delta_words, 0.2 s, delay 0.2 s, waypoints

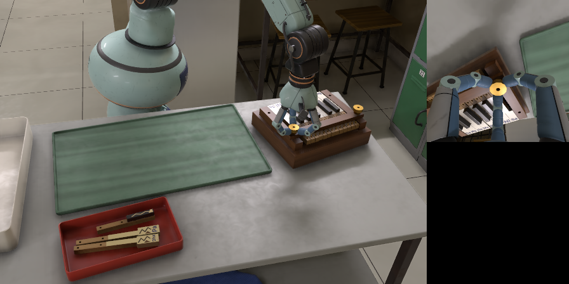R 219 730 955, 0 100 0, -84 0 53, 21, tips 0 -19 132, 18 7 132, -15 9 131. Base. Camera 818, 1 63 78, 100 -1 0

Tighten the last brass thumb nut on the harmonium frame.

R right 0 tipaway 0 open 6t500496500i504502500m497502500 B500500500
